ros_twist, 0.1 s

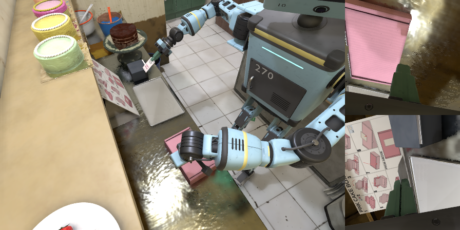R 340 -644 975, 84 -10 -54, -53 6 -84, 0. L 598 17 996, -1 -24 -97, 100 -8 0, 0. Base. Camera 773 259 1682, -31 -52 -79, -82 57 -6

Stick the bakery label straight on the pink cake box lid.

right_twist: {linear: {x: 0.086, y: 0.211, z: 0.045}, angular: {x: 0.09, y: 0.61, z: -0.01}}
right_gripper: {position: 0.000}
left_twist: {linear: {x: 0.000, y: 0.000, z: 0.000}, angular: {x: 0.00, y: 0.00, z: 0.00}}
left_gripper: {position: 0.000}
cmd_vel: {linear: {x: 0.000, y: 0.000}, angular: {z: 0.00}}
